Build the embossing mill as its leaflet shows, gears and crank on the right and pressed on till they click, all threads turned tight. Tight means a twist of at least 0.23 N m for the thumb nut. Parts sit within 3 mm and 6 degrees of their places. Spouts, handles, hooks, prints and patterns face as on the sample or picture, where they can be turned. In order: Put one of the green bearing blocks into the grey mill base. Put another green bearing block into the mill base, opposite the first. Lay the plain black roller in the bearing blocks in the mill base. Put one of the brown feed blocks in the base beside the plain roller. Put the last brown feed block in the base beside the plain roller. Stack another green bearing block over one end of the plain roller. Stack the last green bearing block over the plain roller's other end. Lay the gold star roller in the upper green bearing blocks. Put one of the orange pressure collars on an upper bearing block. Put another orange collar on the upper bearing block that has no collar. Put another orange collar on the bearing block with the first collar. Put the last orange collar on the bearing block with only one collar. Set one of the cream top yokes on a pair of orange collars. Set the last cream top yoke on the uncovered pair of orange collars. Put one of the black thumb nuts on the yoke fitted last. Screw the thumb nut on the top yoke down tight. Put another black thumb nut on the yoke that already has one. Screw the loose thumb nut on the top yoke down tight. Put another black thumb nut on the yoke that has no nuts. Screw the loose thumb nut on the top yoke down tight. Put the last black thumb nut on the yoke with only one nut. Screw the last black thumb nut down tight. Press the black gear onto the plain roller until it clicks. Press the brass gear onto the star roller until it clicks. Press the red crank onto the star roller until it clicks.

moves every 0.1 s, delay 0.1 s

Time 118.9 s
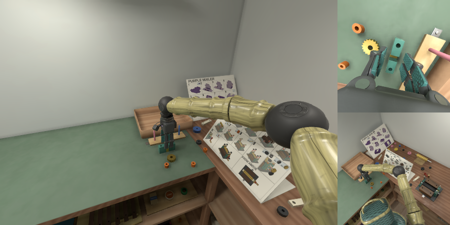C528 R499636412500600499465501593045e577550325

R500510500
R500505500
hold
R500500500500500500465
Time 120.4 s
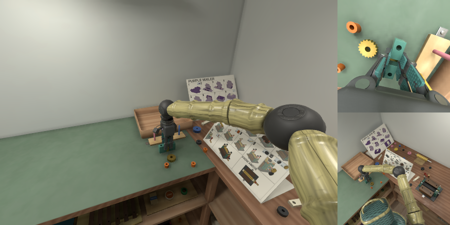C528 R500637411500600500465500593022e579549324

R524481482
R532480476
R538480471
R540480468e543476475
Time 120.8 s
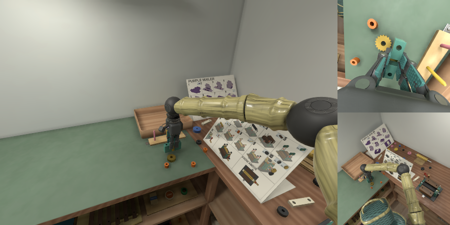C528 R511630403500600500465500593022e594541317

R540481467e542477473
R541481467e541480471
R541482467e540483470
R541483467498500500500e539484468
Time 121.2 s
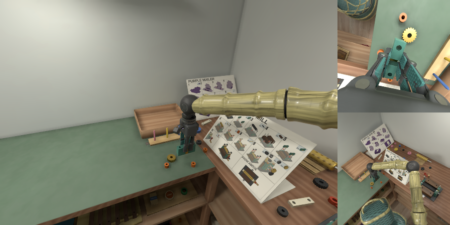C528 R526623391500600500464500593022e608533308

R540482466
R540483466
R540483465
R540484464
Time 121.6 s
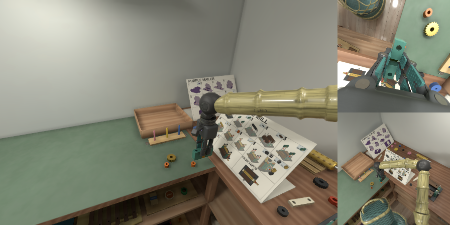C528 R544616376500600499464500593022e624527293

R539485464
R539485464
R539487463
R540489463
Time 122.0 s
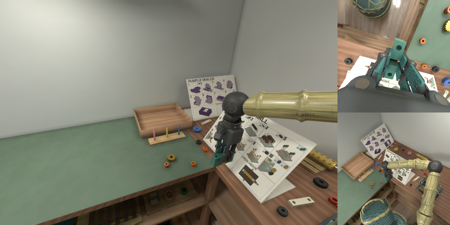C528 R561609361500600499464500593022e640523275

R542491465
R544493467
R545493469
R546493471
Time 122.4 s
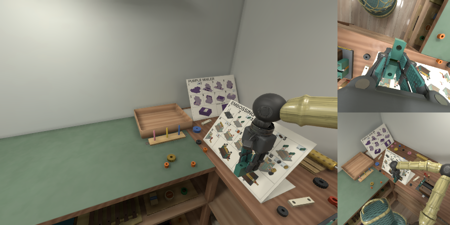C528 R578606345500600499464500593022e653523255

R547493473
R549492473500500499500
R549491473
R548491473
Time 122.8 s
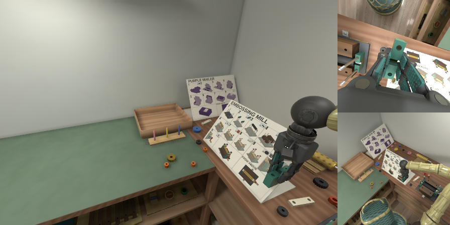C528 R598603333500600499464500593022e663526234

R548491474500500500500
R548492474
R546492474
R543493476500500499500
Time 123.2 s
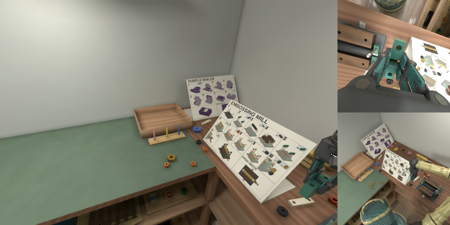C528 R621599320499600500464500593022e670533208

R536496481
R528498485
R518500491
R509500495
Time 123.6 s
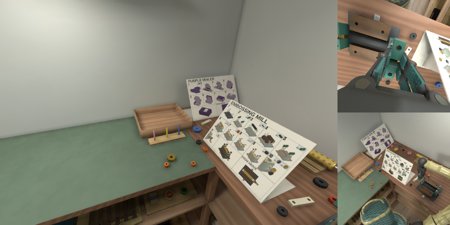C528 R634598313500600500464499593022e672536199

hold
R500499500
hold
hold
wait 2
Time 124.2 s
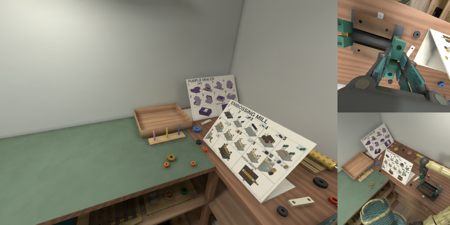C528 R637598311500600500464500593022e672537197

R498499501
hold
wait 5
R500500499
R501500498500501500500
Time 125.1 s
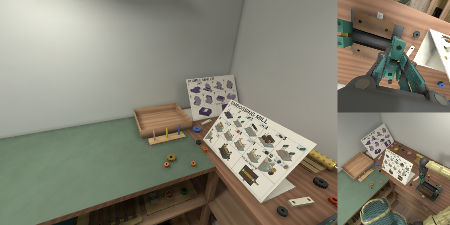C528 R636598312500600500464500593022e672537197

R501501498
R501503499
R500505500
R499505501
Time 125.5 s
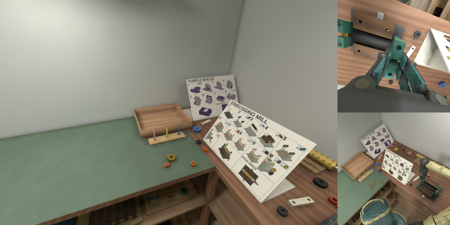C528 R637600311500600500465500594022e672538196

R499505501499500501500
R500505501498500501500
R500505502497500501500
R500504502497500501500
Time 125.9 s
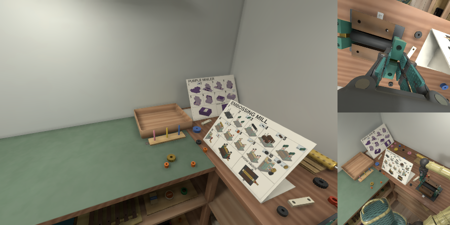C528 R637602311499600498465501594022e673538197

R500504502497500501500
R500504502
R500505501
R500504500501500499500
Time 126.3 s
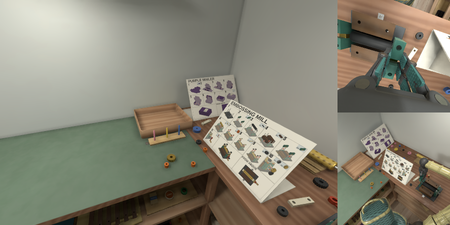C528 R637604312497600495465504594022e673538200

R499503499503500499500
R499502498503500499500
hold
hold
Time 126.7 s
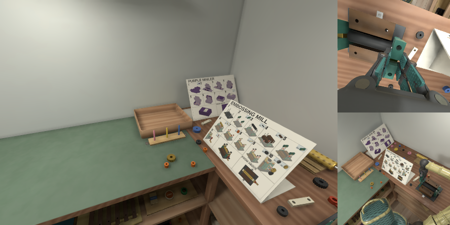C528 R637606311499600498465501594022e673540198

hold
R499505500501500499500
R499513499
R499522499
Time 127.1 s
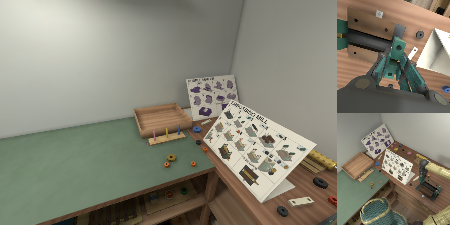C528 R637607311499600499465501594022e673540198

R499527500501500500500
R499529500e505515501
R500526499e504513502
R500519499
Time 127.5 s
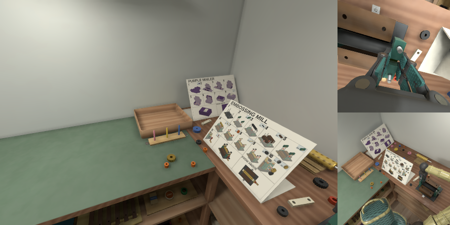C528 R637619311499600499465500594022e675544198

R499511500
R499505500
hold
hold
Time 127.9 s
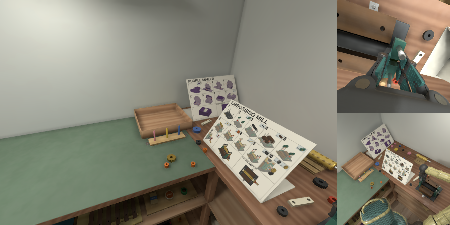C528 R637623311500600500465500594022e675546199

R500501500500500500513
hold
hold
hold
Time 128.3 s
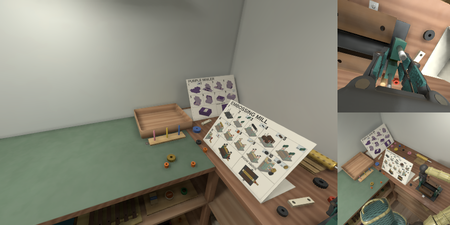C528 R637624311500600500465500594035e675547199

R499498500
R499494500
R500489500
R500479500
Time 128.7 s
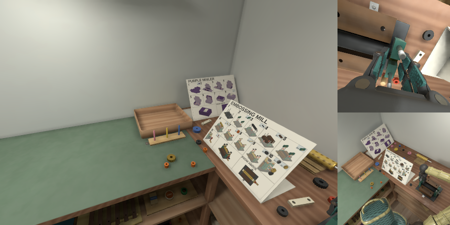C528 R637622311500600500465500594035e675546199

R499470501
R499466501
R501467503
R507474510499503500500
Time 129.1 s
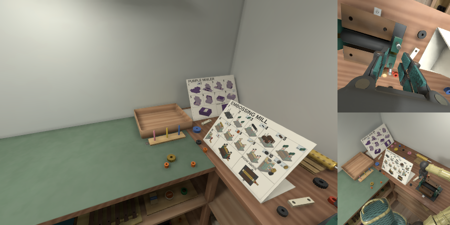C528 R637610311500600500465500594035e674542197

R513482518499506500524
R521488528499511500500
R527492536499517500500
R531495541499522500500e496494535
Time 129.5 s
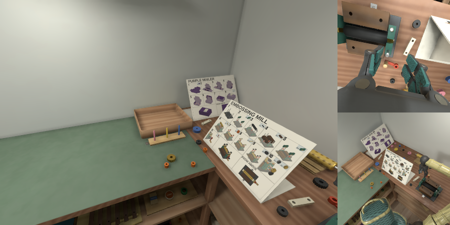C528 R646602323499600498481501598059e672536207

R532500544499525500500
R532505545500526499500
R531511544500526499500
R529517544500527499500
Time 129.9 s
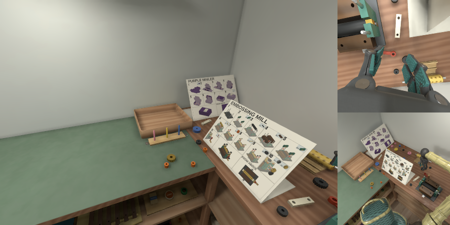C528 R660604341498600497519503598059e669535223

R528521544500527498500
R528522544500526498500
R528522543500526498500
R529521543501527498500
